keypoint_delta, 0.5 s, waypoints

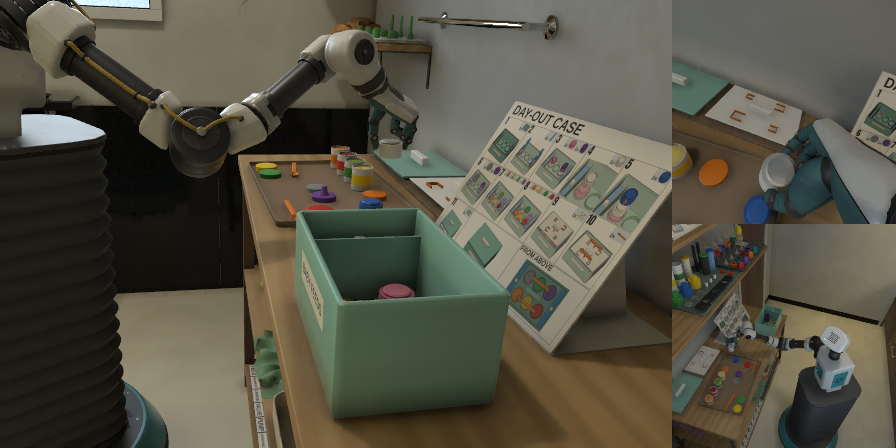R 123 247 1181, -5 94 33, 99 0 14, 29, tips 15 16 124, 15 75 125, 7 45 63, -10 43 56, -22 42 51. Base. Camera 1186, 2 34 94, 100 -4 0

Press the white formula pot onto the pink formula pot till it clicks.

R530477450528501508498500494t501519497i502483497m500500500r500500500l501499501 B500500500
